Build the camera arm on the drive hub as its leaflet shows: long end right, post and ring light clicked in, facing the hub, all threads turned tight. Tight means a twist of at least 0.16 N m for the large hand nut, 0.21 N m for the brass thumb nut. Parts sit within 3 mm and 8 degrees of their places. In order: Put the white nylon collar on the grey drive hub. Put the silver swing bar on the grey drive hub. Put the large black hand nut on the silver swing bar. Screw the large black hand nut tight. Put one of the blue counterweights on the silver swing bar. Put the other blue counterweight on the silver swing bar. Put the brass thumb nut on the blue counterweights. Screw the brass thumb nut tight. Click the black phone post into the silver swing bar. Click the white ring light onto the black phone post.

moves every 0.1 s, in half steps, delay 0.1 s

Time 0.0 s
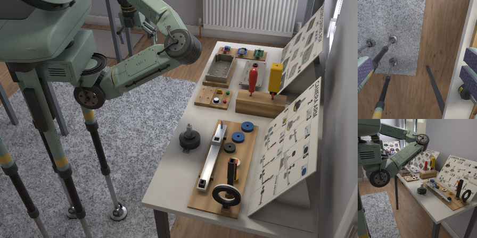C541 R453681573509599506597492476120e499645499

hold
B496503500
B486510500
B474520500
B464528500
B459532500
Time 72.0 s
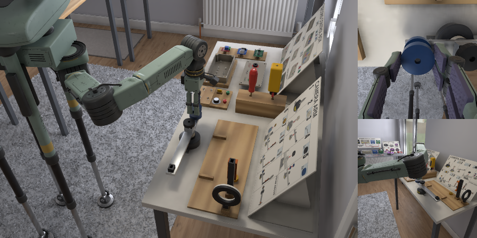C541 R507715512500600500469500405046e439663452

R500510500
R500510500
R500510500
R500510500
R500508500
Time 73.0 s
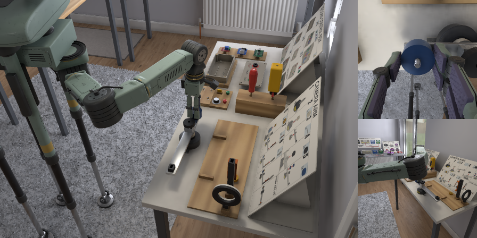C541 R507719512500600500469500405048e440665452

hold
hold
hold
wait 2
R502472494498484500500e502498502
R507444484498468502500
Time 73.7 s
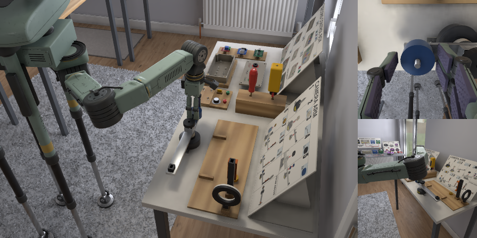C541 R507719511500600500471500404057e440665452

R518440459496452502500
R529450433494440504500
R538474414496440504500e490476502
R545492406496444504500e492480502
R543504400494450504500
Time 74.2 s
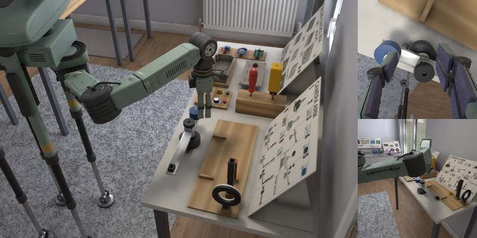C541 R516707493498600495523496403057e439660453

R545514400496452504482
R545524402496456504500
R543528404496456504500
R543534406496454504500
R543538408494454504500
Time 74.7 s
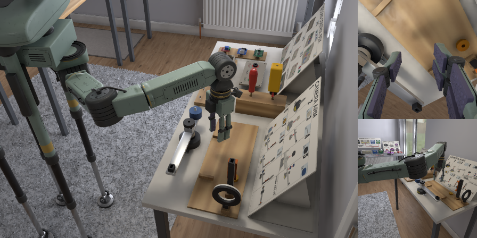C541 R527713467496600492562496422040e442666453

R540546410494450506500
R538552414496444506500
R531554431496440508500
R522554449494440508500
R513534475496462504500
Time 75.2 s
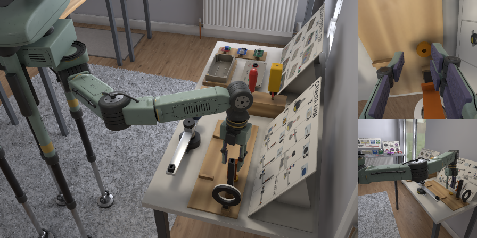C541 R536726447495599486593500463039e449673456

hold
R502502500498498500500
hold
hold
R498514498
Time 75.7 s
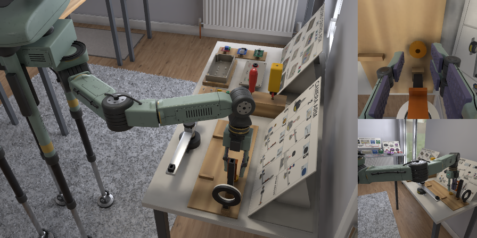C541 R537728446495599485595500469039e450673457

R498530496
R500536496
R500532496
R498520496
R498512498
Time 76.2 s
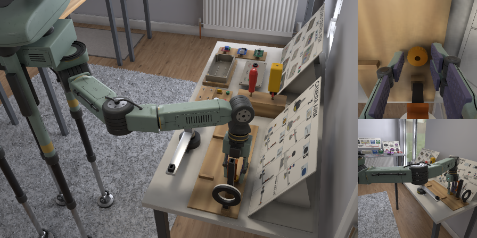C541 R537735445495599485595500469039e449677456

hold
hold
R500500498500500500478
hold
R500500500
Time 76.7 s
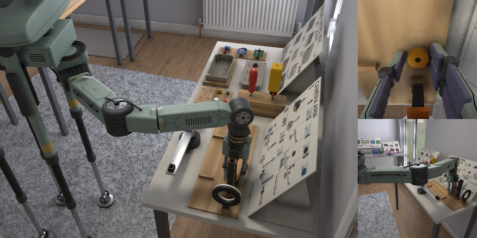C541 R536736444495599485595500469031e449677456

hold
hold
hold
hold
hold
R498470508
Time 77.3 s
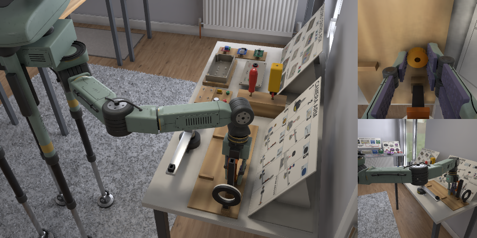C541 R536736444495599485595500469028e449677456

R493438518
R482422539
R473424561
R466436576
R462444586
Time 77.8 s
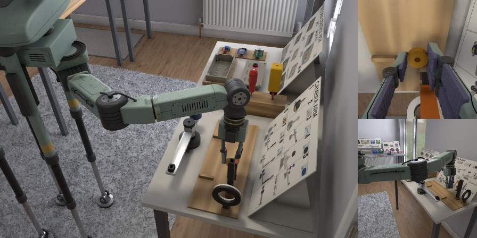C541 R532719455496599484595499469028e445667454

R459456592
R459464594e484466501
R459470594e488456507
R457474598e492462510
R457480600
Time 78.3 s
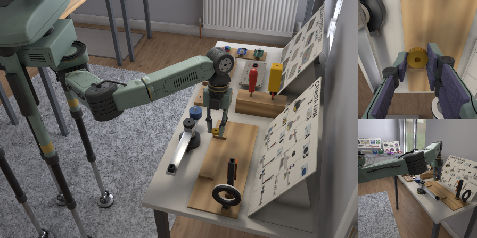C541 R521709479496599484595499469028e440657455

R457486600
R459492600
R459502598
R466518584504500500500
R475528559
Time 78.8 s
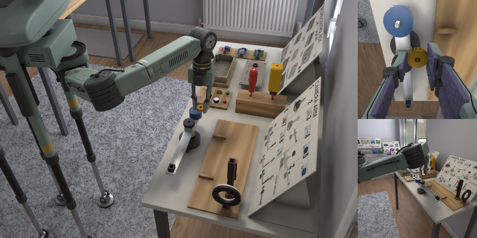C541 R510707506496599484595499469028e443654458

R484522533
hold
hold
hold
hold
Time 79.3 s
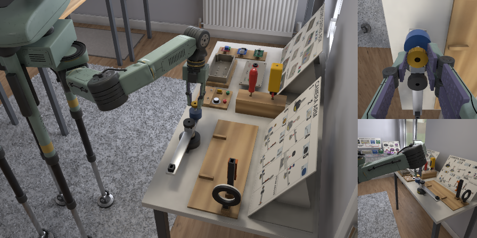C541 R507710512495599486595500469028e444655458

R502502500498500502500
R502506500
R500508502
R500510502
R500512500
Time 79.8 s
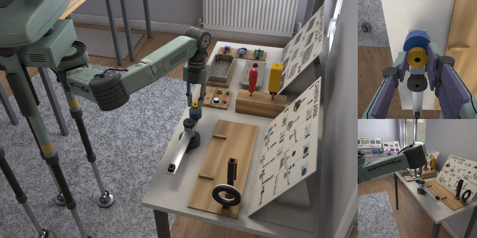C541 R507712512494599485595501469028e445655459

R500512500
R500510500
hold
hold
R500500500500500500510
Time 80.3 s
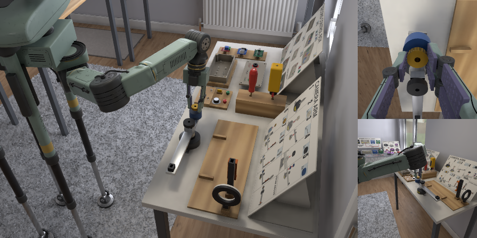C541 R507714512494599485595501469028e445656459

R500500500500500500509
hold
hold
hold
R500500498506500496500
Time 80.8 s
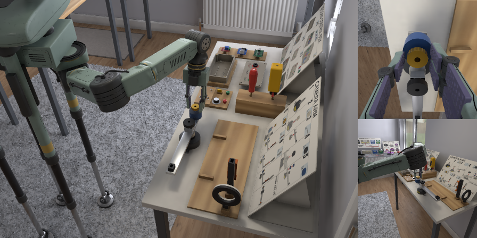C541 R507714512494599485595501469037e445656459

R498500498514500495500
R498500498520500493500
R500500500520498493500
R500502500514466497500
R498500500506424500500
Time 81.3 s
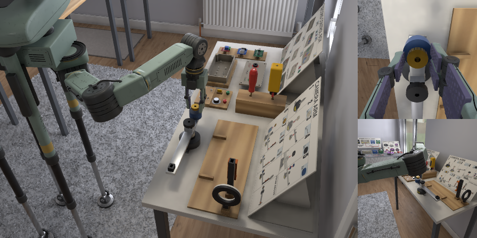C541 R507714512500600500598500479037e439662453

R500500500500402500500
R500500500500400500500
R500502500500400500500
R502500498500398500500e502496502
R500500500498396500500e498486502
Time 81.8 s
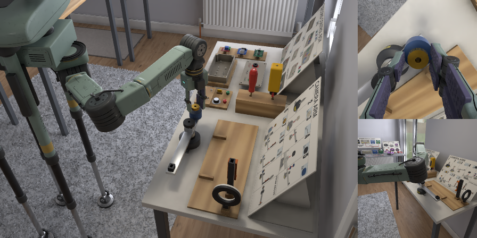C541 R507714512500600500574500567037e440667452

R500500500500400500500
R500500500500400500500e498496500
R502500498500400500500e498490502
R500498500500398500500
R500500500500402500500
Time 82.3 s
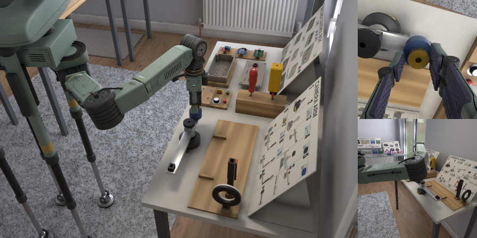C541 R507714511500600500498500600037e440666452

R500502500500432500500
hold
R500500500500494500500
R500500500500500500487
hold
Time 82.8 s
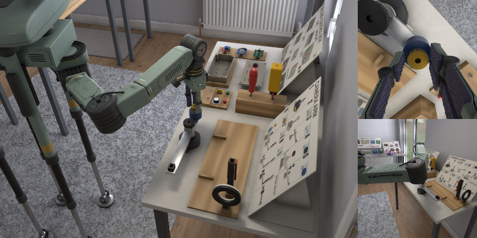C541 R507714511500600500459500591037e441670452

hold
hold
hold
hold
R500500500500502500494
R500500500500536500500
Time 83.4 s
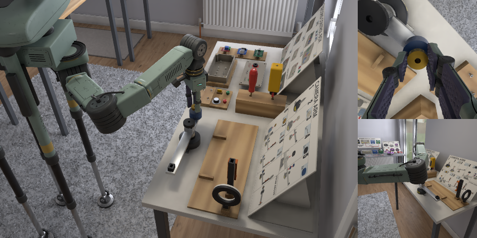C541 R507714512500600500459500591028e441670452

R500500500500582500500
R500500500500606500500
R500500500500608500500
R500500500500612500500
R500500500500612500500e490462506
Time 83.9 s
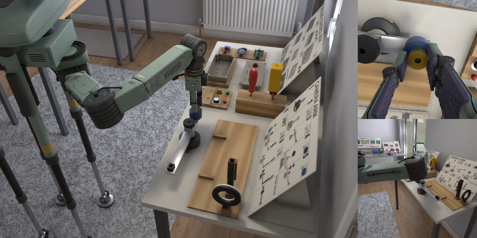C541 R507714512500600500539500592028e439663452

R500500500500608500500
R498500500500612500500
R498500498500610500500e494478506
R500500498500610500500e500496502
R500500498500608500500
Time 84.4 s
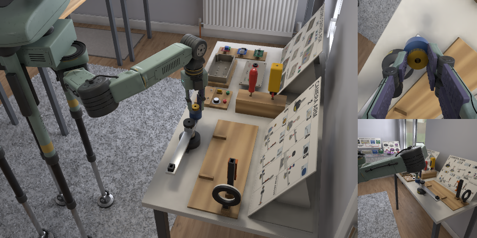C541 R507714512500600500597500523028e437656454

R500502500500610500500e502500502
R500500500498612500500e502502500
R500502500500610502500e502500500
R500500498500610500500e502506498
R500500498500612500500
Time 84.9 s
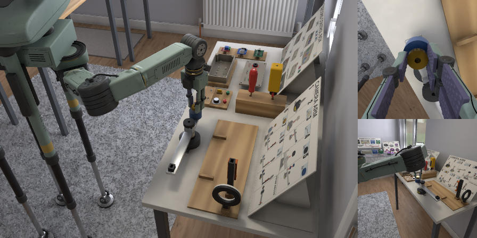C541 R507714512500600500562500421028e438656454

R500502500500612500500e502504500
R500500500500610500500
R500502500500610500500e502506498
R500500498500612500500e500506498
R500500500500610500500e500500500
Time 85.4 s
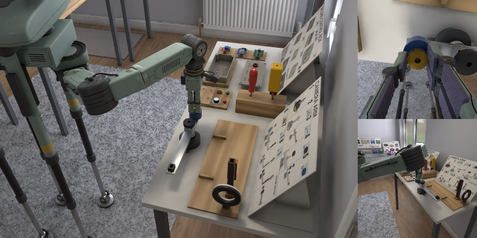C541 R507714512500600500463500407028e438656454

R500500500500610500500e500504498
R500500500500612500500
R500500500500610500500e500500500
R500500498500612500500e500502500
R500500500500606500510
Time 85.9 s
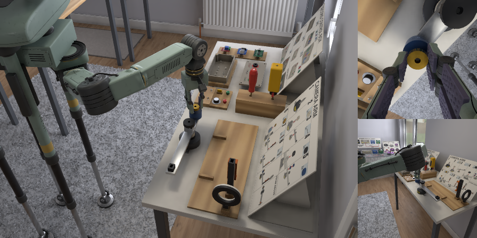C541 R507714512500600500401500485028e437656454

R500500500500574500509
R498500500500530500500
hold
R500500500
hold
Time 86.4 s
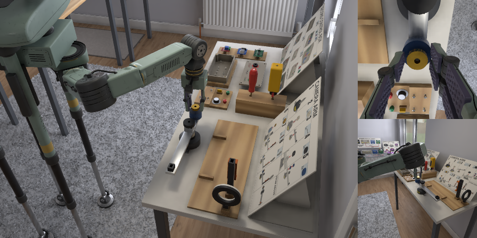C541 R507714512500600500404500528037e436653455

hold
R500500500500454500500
R500500500500410500500e510536490
R500500500500392500500
R500500500500392500500
R500500502500390500500
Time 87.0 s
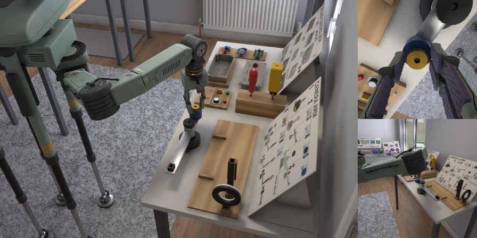C541 R507714511500600500410500456037e438660453

R500500502500390500500
R500502500500394500500
R500502500500394500500
R500500500500392500500
R500500500498392500500e502502500
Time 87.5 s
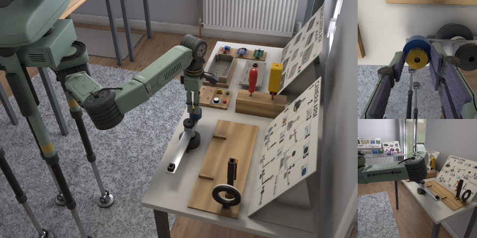C541 R507714512500600500492500400037e441668452

R500500500498394500500
R500500500500392500500
R500500500500390502500e496490500
R500500500500392502500
R498498500500394500500
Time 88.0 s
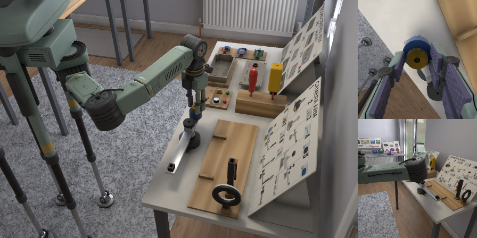C541 R507714512500600499581500441037e441667452

R500502500500390500500e498502498
R500500498500392500500e494486500
R500498500500392500500
R500500500500392502500e500500500
R500502500500392502500e500492502
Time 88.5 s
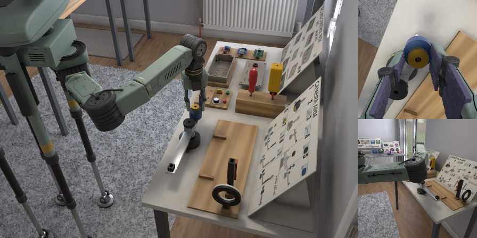C541 R507714512500600500592500539037e441668452

R500500500500392500500
R500500500500392500500e502512498
R500500500500392500500e496492500
R500498500500392500500
R500500500500392500500
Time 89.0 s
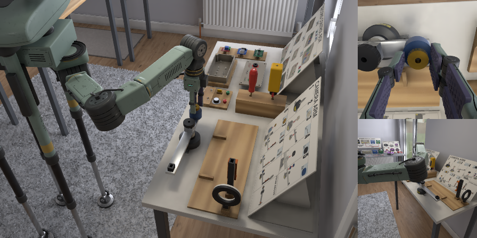C541 R507714512500600500515500599037e441668452

R502502500500400502500
R502500498500436502500
R500500500500476500500
hold
R500500500500500500487
